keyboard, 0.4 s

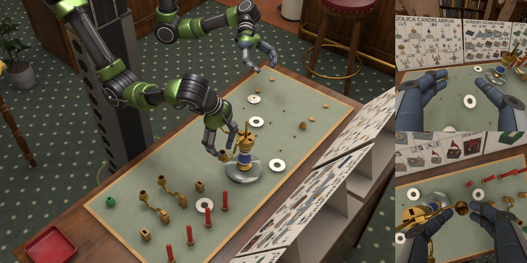R 38 893 788, 10 97 -21, -79 -5 -60, 29, tips 0 -23 146, 12 23 147, -12 23 147. L 206 875 1161, 47 42 -78, -86 0 -52, 50, tips 0 34 146, 12 -33 146, -12 -34 147. Base. Camera 1112, -3 72 69, 100 4 0

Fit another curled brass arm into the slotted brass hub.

R> a36 r9 i2 e3 j1 z2
